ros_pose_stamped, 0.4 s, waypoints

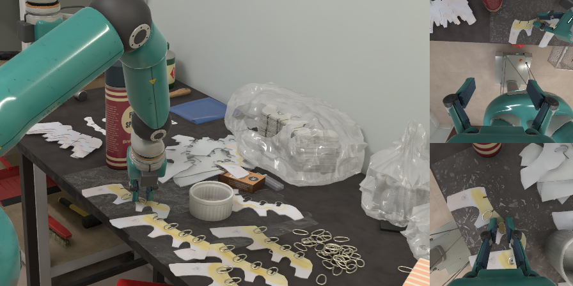R 537 34 23, 20 44 -88, 91 -42 0, 17. L 402 175 240, 0 0 -100, 0 -100 0, 96. Camera -165 -1064 718, 57 71 -41, 79 -61 5
right_pose: {position: {x: 0.5368, y: 0.0340, z: 0.0231}, orientation: {x: -0.815, y: -0.523, z: -0.210, w: 0.133}}
right_gripper: {position: 0.0172}
left_pose: {position: {x: 0.4021, y: 0.1749, z: 0.2399}, orientation: {x: 1.000, y: 0.000, z: 0.000, w: 0.000}}
left_gripper: {position: 0.0960}

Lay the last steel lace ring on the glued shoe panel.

right_pose: {position: {x: 0.5375, y: 0.0342, z: 0.0427}, orientation: {x: -0.815, y: -0.523, z: -0.209, w: 0.136}}
right_gripper: {position: 0.0232}
